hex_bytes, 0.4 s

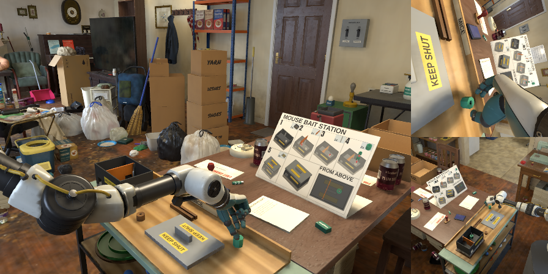R 101 540 785, 42 90 -13, 29 0 96, 37, tips 15 21 124, 24 73 125, 6 73 125, -10 40 66, -22 39 60. Base. Camera 600, 0 32 95, 100 -1 0

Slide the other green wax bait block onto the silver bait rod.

82D7FA8528008008009D2800800800800800800800800800800800800800800800800800800
